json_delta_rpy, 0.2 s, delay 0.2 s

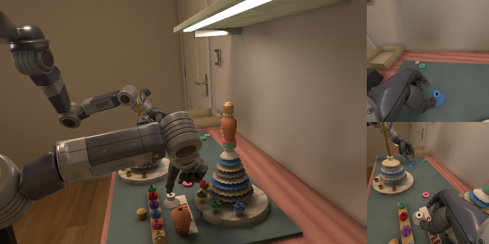R 493 -214 914, -31 29 -91, 68 74 0, 20, tips 15 22 124, 15 71 125, 6 43 74, -10 40 66, -22 39 59. L 539 191 913, 22 -44 -87, -89 -46 0, 20, tips 15 -22 124, 15 -71 125, 6 -43 74, -10 -40 66, -21 -39 60. Base. Camera 422 -805 1245, 16 95 -27, 98 -19 -7

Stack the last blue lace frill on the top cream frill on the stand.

{"left": {"position": {"x": 2.3, "y": -4.9, "z": -10.5}}}
